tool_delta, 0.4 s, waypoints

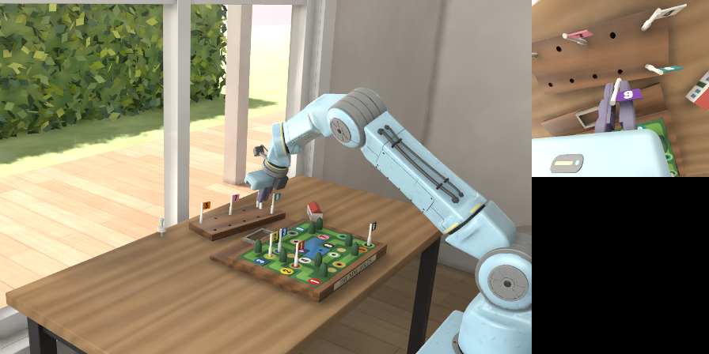R 21 545 1483, -26 92 28, 73 0 68, 6. Base. Camera 1407, 2 31 95, 100 -5 0

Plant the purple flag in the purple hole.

R430491455501500487498 B500500500
